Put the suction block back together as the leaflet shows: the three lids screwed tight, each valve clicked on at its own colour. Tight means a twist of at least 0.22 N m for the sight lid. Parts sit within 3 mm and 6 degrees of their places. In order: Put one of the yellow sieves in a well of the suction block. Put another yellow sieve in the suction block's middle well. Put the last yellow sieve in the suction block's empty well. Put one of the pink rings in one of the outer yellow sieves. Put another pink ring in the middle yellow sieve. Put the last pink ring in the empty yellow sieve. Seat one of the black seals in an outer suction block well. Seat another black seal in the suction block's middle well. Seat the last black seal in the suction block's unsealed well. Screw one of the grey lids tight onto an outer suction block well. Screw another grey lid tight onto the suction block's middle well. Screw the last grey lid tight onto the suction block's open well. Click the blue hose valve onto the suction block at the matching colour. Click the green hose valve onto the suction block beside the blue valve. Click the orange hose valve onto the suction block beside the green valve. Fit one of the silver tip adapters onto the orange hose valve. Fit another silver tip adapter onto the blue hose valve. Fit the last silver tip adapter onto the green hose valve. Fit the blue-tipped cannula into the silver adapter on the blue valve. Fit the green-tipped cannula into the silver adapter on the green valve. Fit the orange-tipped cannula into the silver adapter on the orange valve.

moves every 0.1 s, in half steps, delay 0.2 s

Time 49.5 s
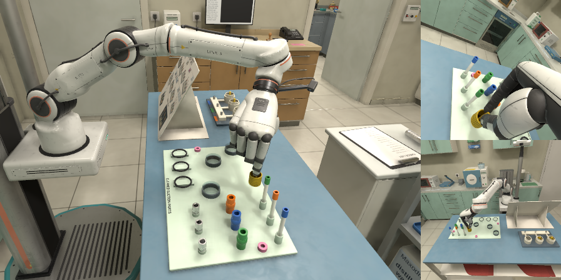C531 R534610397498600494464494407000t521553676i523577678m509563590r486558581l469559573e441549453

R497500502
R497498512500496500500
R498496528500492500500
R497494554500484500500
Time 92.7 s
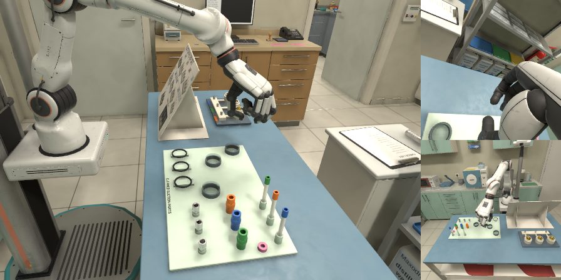C531 R532599436495600496595503468014t525541655i525592657m509562605r486557594l469555584e402516463

R502500393496520501500
R502500390494520499500
R500500394494520499500
R499498392494520499500
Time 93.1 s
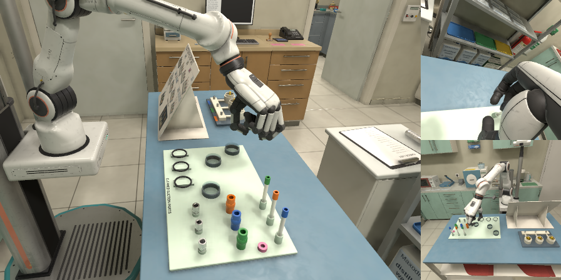C531 R533599413494600496589504454014t525541655i525592657m509562605r486557594l469555584e406519457

R502498393496520501500
R502498393496520501500
R502500393494520499500
R500506394494520499500
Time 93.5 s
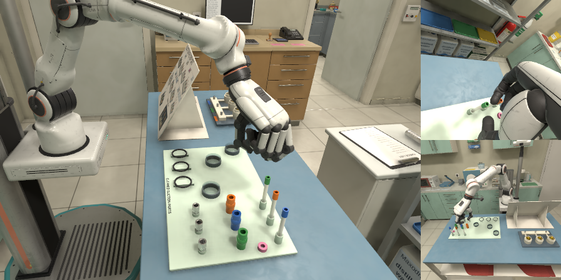C531 R533599389493600495581503442014t525541655i525592657m509562605r486557594l469555584e412523450

R500514397496522501500
R501532403496524501500
R501552413494526499500
R501574433493526500500
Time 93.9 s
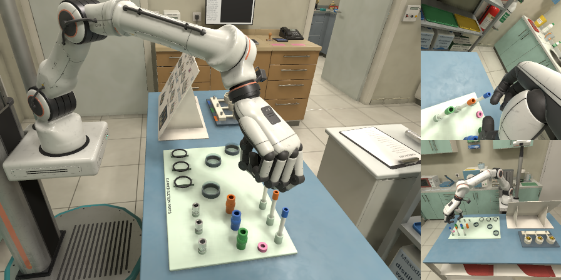C531 R533601366491599495571503429014t525541655i525592657m509562605r486557594l469555584e420531441

R500586453493524500500
R500592473496522501500
R500582490496518501500
R500560500496512501500
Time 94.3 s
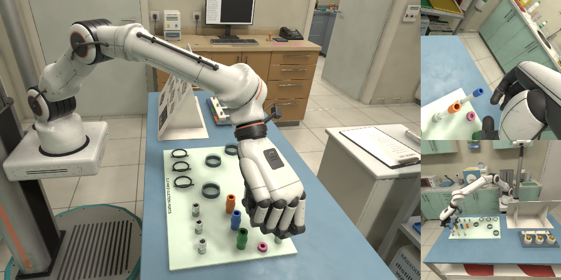C531 R533618352489599494556502417014t525541655i525592657m509562605r486557594l469555584e428542433

R501538504496506501500
R500514503497504500500
R500504503
hold
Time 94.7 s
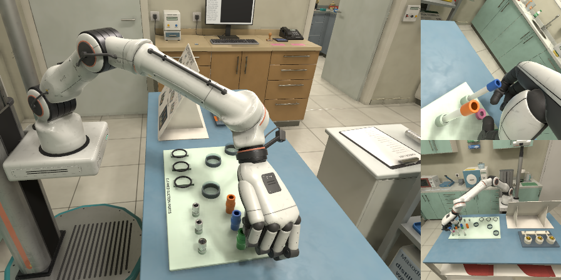C531 R533630351488599494549500413014t525541655i525592657m509562605r486557594l469555584e432547432

R498498504
R498500504
R499504506
R500510507
R499518508500498500500
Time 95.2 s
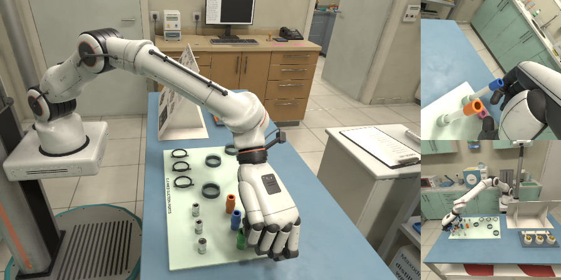C531 R533630351488599493548500412014t525541655i525592657m509562605r486557594l469555584e432547432

R499522506
R498518504
R497512502
hold
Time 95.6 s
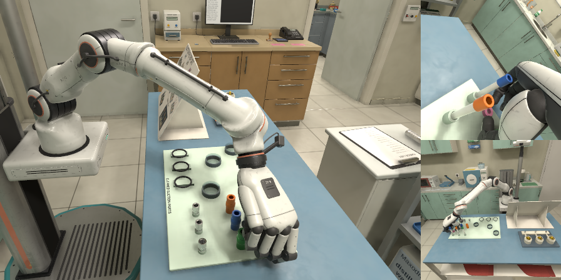C531 R533634352488599493549500413014t525541655i525592657m509562605r486557594l469555584e433548432

hold
hold
Rt500505500i500496501
hold
Ri500496501
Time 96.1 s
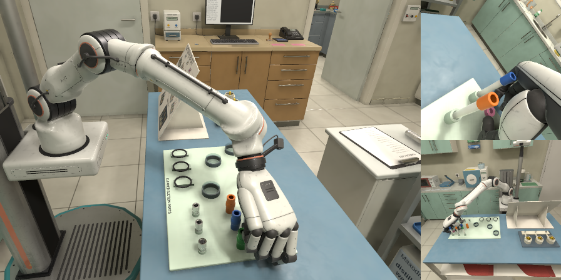C531 R533635352488599493549500413014t525541655i525591656m509562605r486557594l469555584e433548432

Rt500502500i501495500
Rt500502500
Ri501496501
R497504502t500500499i499500500m500500499r500500499
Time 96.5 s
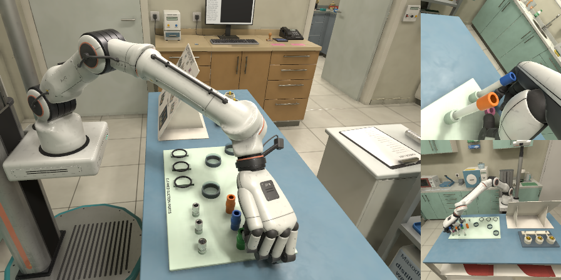C531 R534635352488599493549500413007t525546655i525586656m509562605r486557594l469555584e433548432

Rt500501498i500499499m500500496r500500496l501501497
Rm500499495l501501496
Rt500503499i500497500m500500495r500500496
R497498502m500500495r500500496l501501497
R497492502m500500496r500500496l500501497
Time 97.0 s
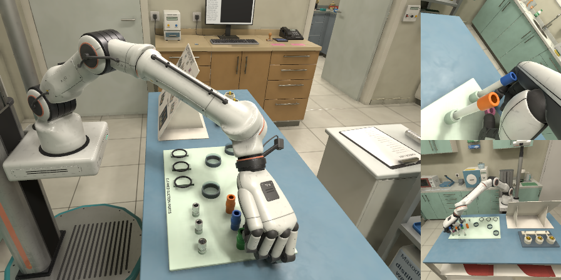C531 R534636352488599493549500413006t525546654i525586655m509561602r486557591l470556582e433548432

R497482502m500500496r500501496l500501497
R497468502m500501497l500501497
R498464501r499502498
R498472501
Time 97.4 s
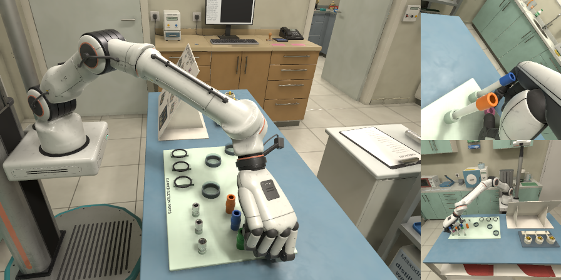C531 R533634352488599493549500413006t525546654i525585656m509561596r486558586l470557578e433548432

R498484501
hold
hold
hold
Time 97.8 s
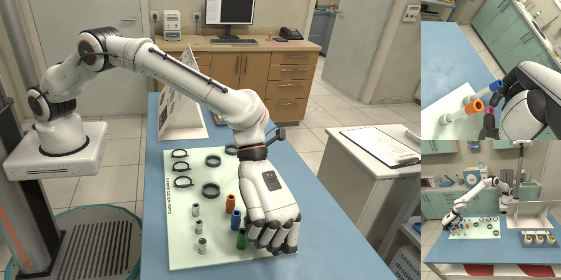C531 R533629352488599493549500413006t525546654i525585656m509562595r486559584l469558576e432546433

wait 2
R496496505
hold
R498496504
hold
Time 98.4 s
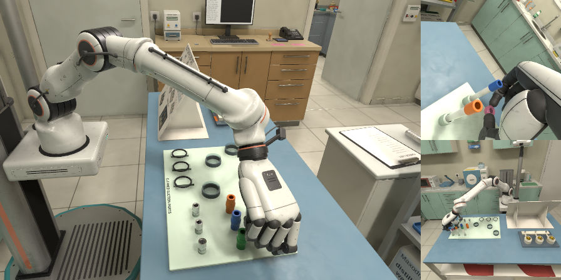C531 R533629352488599493549500413006t525546654i525585656m509562595r486559584l469558576e432546433

hold
R498484501
R498468504500498500500
R497442510499496498500
R497424517499492498500
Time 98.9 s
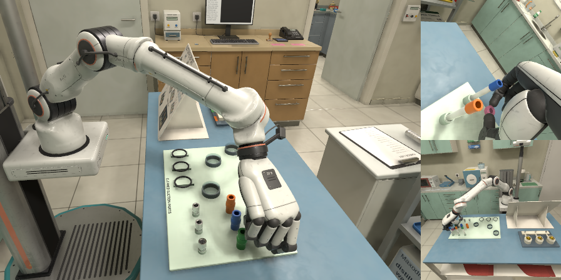C531 R533628353488599493549500413006t525546654i525585656m509562595r486559584l469558576e432546433

R497416537500490500500
R497420561500490500500
R496440584500490500500
R495462600500488500500
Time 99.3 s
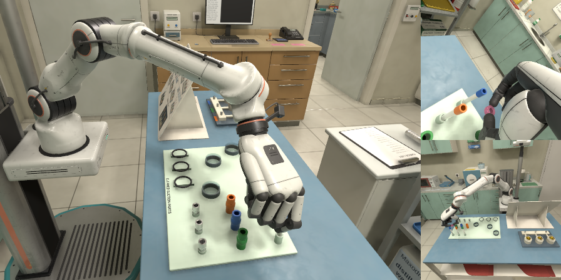C531 R533613357489599492554499416006t525546654i525585656m509562595r486559584l469558576e428540436

R496484607501490502500
R495494610503492500500
R496498611502492499500
R495498610500490500500
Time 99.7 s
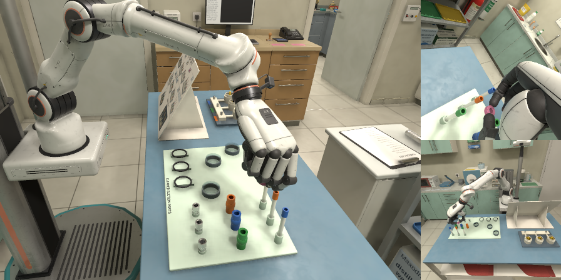C531 R533605377490599491560498420006t525546654i525585656m509562595r486559584l469558576e421530446

R496498607501490502500
R497498608503492500500
R496498607503492500500
R495500610501490502500
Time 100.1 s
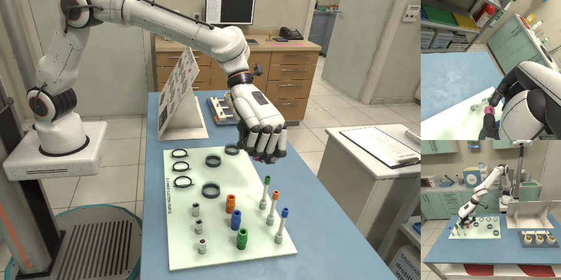C531 R533604400491599489566498424006t525546654i525585656m509562595r486559584l469558576e415524456

R495500610501490502500t501503500i501497498r500500499
R497498608503492500500
R496498604503492500500
R495500610503492500500
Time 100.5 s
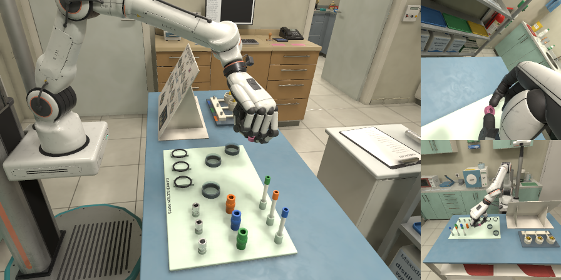C531 R533605424492599489570498429006t525546654i525585656m509562594r486559584l469558576e411520463

R495504610502490499500
R497504606500490500500
R496506604501492502500
R498510607503492500500
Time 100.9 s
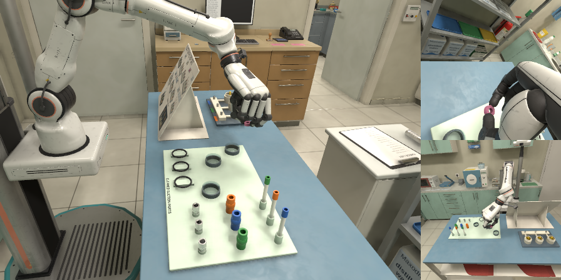C531 R533605447494599489575497434006t525546655i526585656m509562594r486559584l469558576e408519469

R496512607503490500500
R494514605502490499500
R495518602502492499500
R497524606503492500500
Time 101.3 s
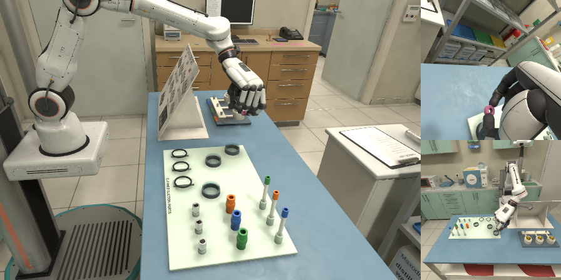C531 R533607471494599488579497439006t525546655i526585656m509562594r486559584l469558576e409519476

R498524603503490500500
R496524601502490499500
R496522594502492499500
R496522584502492499500
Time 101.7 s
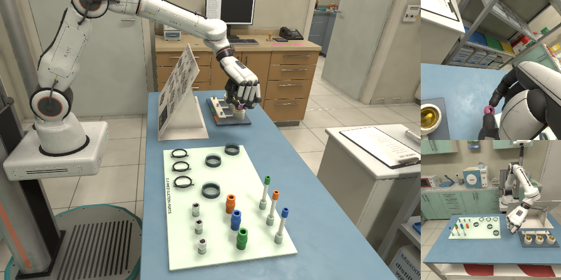C531 R532612493495599488583497444006t525546655i526585656m509562594r486559584l469558576e411522483

R498514558
R497508534503496500500
R499502513503498500500
hold
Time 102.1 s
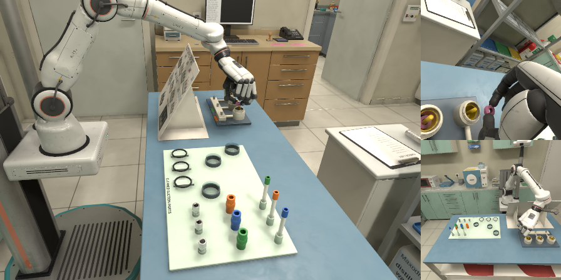C531 R532617511497599487586496448006t525546655i526585656m509562594r486559584l469558576e414525489

R498498497
hold
R499498498
R502500503503500500500
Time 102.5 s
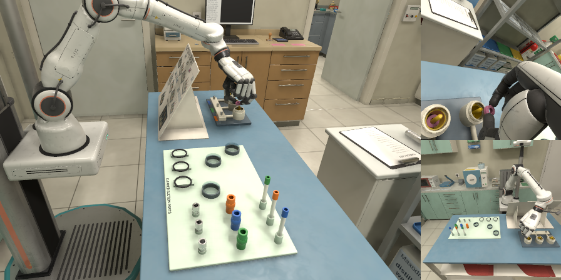C531 R532617513496599488586497449006t525546655i526585656m509562594r486559584l469558576e414525490

R506500505504500502500
R507502507504500502500
R506502505504500502500
R502504503
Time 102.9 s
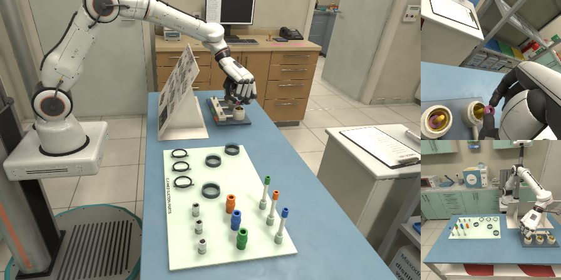C531 R533618514496599490586498449006t525546655i526585656m509562594r486559584l469558576e415526490

R500508500i500498500
R497510500
R499508498
R499508498
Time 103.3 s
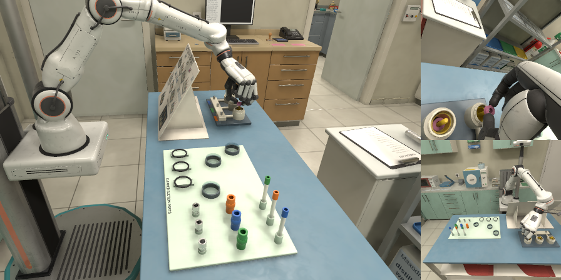C531 R534619516495599491586500449006t525546655i526585656m509562594r486559584l469558576e417527491

R499510498
hold
hold
hold
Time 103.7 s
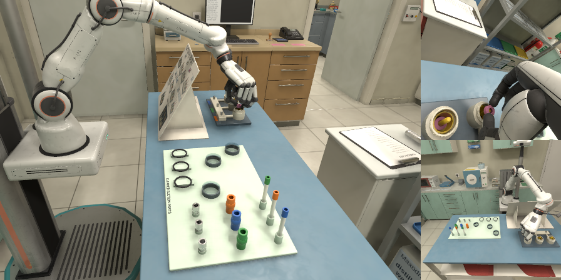C531 R534622516495599491586500449006t525547655i525585656m509562594r486559584l469558576e417528491

hold
R498498497
R498498494
hold
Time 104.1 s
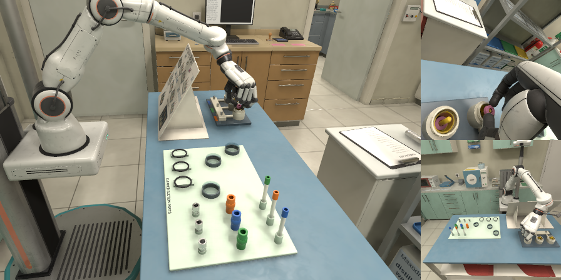C531 R534622516495599491586500449006t525547655i525585656m509562594r486559584l469558576e417528491

hold
hold
Rt500502499i500499499
Rt499500500i500499500
Rt500499500i500501500
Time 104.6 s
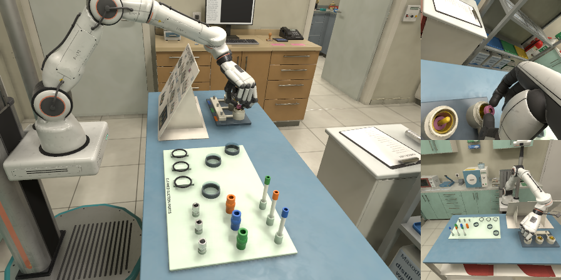C531 R534622515495599491586500449006t525547655i525585656m509562594r486559584l469558576e417527491

Rt500498500i500502500
Rt501497500i500503500
Rt500497500i499503500
Rt500496500i499505500m500499504r500499503l500499502
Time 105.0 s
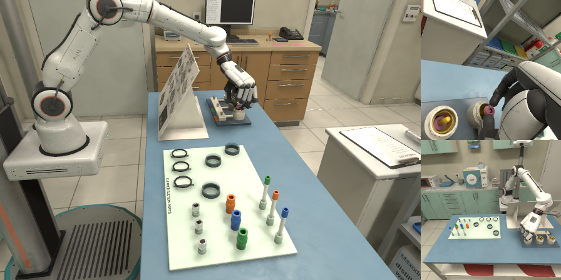C531 R534622515495599491586500449009t525545655i525587656m509562594r486559584l469558576e417527491

Rt499498500m500499507r500501505l500500504
Rm500500508r500500505l500500504
Rm500500506r500501505l500500504
R499492498r500500503
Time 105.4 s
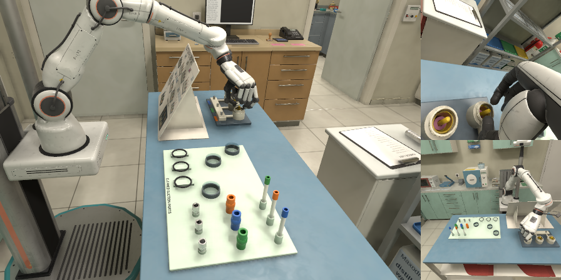C531 R534622515495599491586500449014t525541655i524592656m509561600r486559587l469557579e417527491

R499484498m500500502r500500503l500500502
R499476498r500499502l501499502
R499474498m500501501
R499480498r500499501
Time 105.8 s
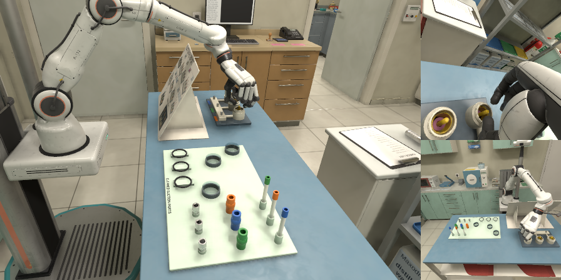C531 R534620515495599491586500449015t524541655i524592657m509561604r486559591l469557582e417527491

Rr500499501l501499501
Rr500499501
Rl501499501
Rl500500501
Rt500499501i500501503
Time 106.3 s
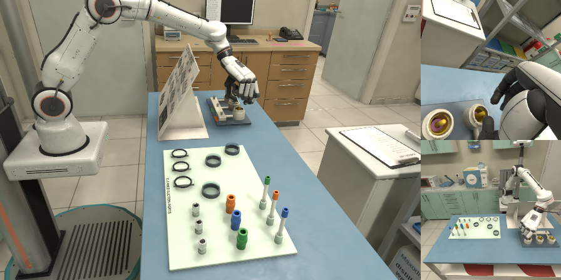C531 R534617515495599491586500449015t524541655i524592657m509562605r486557594l470555584e416527490

Rt500490511i498513514
Rt499474521i496534521
Rt500456520i497547516
Rt500457510i500539505
Rt497469499
Rt497485497i501507498
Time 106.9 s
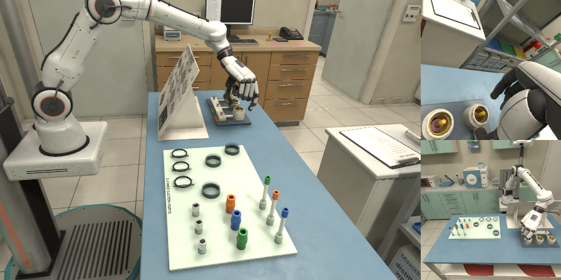C531 R534617515495599491586500449058t524515676i520627678m509562605r486557594l470555585e416527490

hold
hold
hold
R496490488t500505501i500494501
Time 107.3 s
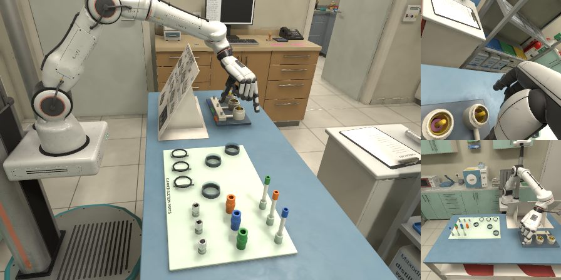C531 R534617515495599491586500449100t521484675i522647677m509562605r486557594l470555585e416527490

R496482474502502499500t500511502i500488502
R494466450t500516501i500487501
R490456431502504499500t500513500i500494498
R489446417502504499500t500510500
R487444411503504500500t500510500i500496499
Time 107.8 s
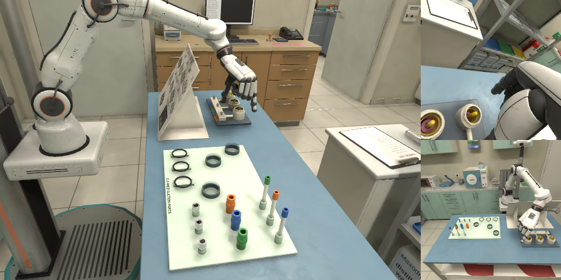C531 R534614510495600492586500448082t521495677i522633681m509562605r486557594l470555585e414524488

R487440406503506500500t500513500i500490500
R487442406502506499500t500511500i500486500
R481446405502506499500t500510500i500488500
R471454405502506499500t500510500i500488500
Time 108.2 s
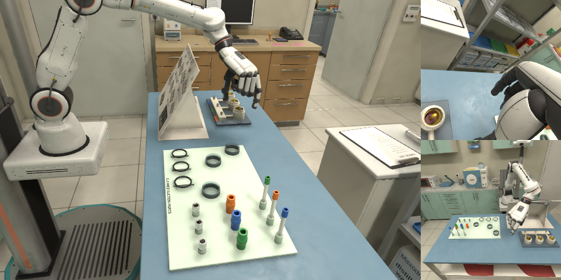C531 R531602491496600494584500445064t521509677i522627678m509562605r486557594l470555585e406519479

R457470406502506499500t500509500i500495500
R445486409t500502500i500495500
R432504419500506500500t500502500i500496500
R423520427500506497500t500498500i499500500
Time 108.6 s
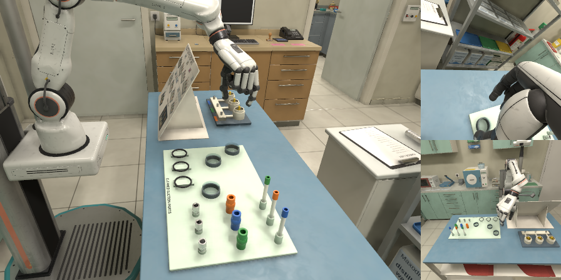C531 R525593471497600497582500442044t521522677i522612678m509562605r486557594l470555585e396514472

R417538444500506497500t500504500i500497500m500500499r500500499l501500498
R416550455500506500500t500502500i500498500m499500500r500500501l501500500
R416556462500506500500t500503500r499500500
R417558464502506499500t500505499i500495499m500500497r500501497l500501498
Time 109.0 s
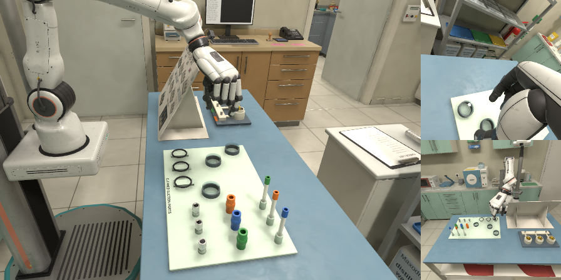C531 R509597456499600498579500439042t521523677i521610678m509562605r486557593l470556585e380511469

R414560463t500501500i500499500m500500501r500501500l500500501
R418558465501504502500i500501500r500500501l500500501
R426558469501506502500
R441558476
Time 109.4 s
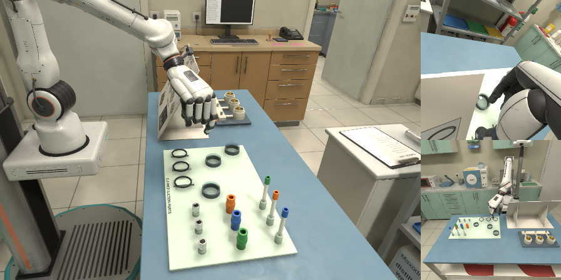C531 R491610448500600499577499437035t522527676i522605677m509562603r486558592l470556583e365510468

R468548486500502500500
R489532495
R500516500
hold
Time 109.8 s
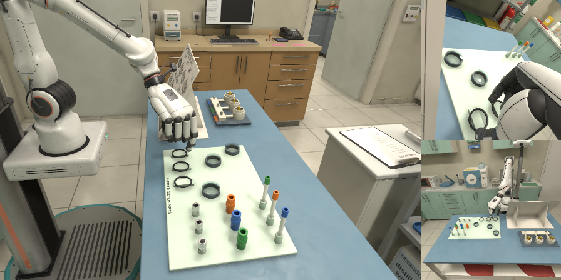C531 R479622443501600500576500435038t521526677i522608678m509562606r486557594l470556585e359511469

R500498500
hold
hold
hold
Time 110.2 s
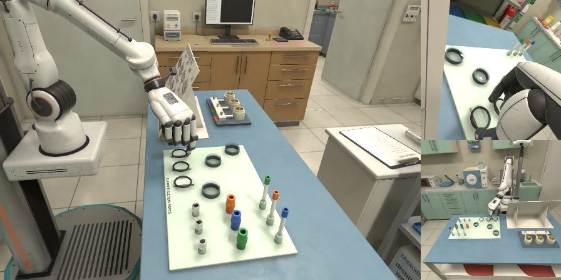C531 R479624443500600500575500434038t521526677i522608678m509562606r486557594l470556585e360510469

R500500500
hold
R500500500
R500500500
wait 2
R500506500
R498514501
R497522502
R498524501
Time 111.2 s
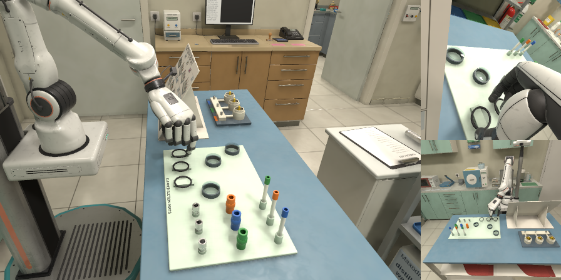C531 R479625443500600500575500434038t521526677i522608678m509562606r486557594l470556585e361510469

R498520501
R500514500
hold
R499502498
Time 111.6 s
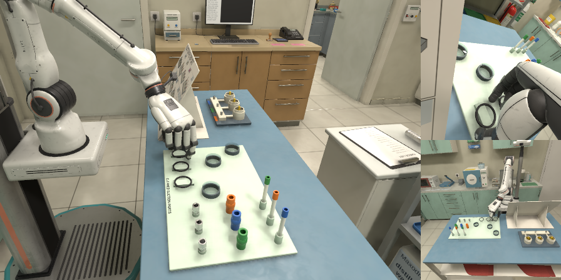C531 R479629444500600500575500434038t521526677i522608678m509562606r486557594l470556585e364510469

hold
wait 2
R496500498i499499501
hold
Ri499499500
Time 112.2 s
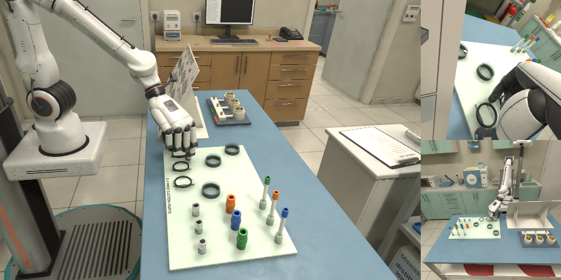C531 R479630444500600500575500434038t522526677i522607678m509562606r486557594l470556585e364510469

R499502498
hold
Rt500504500i500496500
Rt500506500i500495500
Ri500495500
Rt500505500i500494500
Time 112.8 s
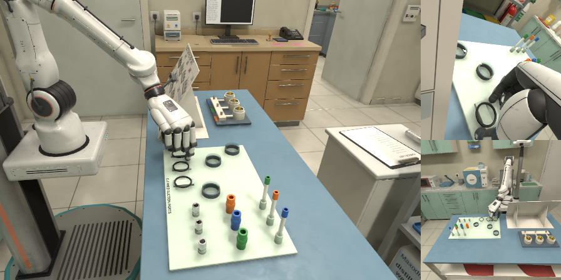C531 R478630443500600500575500434037t522526677i521607678m509562606r486557594l470556585e364510469

Rt500505500i500494500
Ri500494500
R500500500t500501499i500497499
R500490500t500504499i501494499m500500498r500500498l501500498
R500478500i501494499m500499495r500500496l501500496
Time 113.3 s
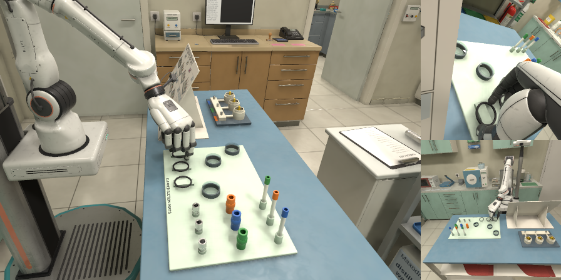C531 R478630443501600500575500434028t522533677i521602679m509562605r486557594l470556585e364510469

R500470500t500505499r500500496
R500472500m500500495r500500496l501501496
R500482500m500500495r500500496l501501496
Rr500501496
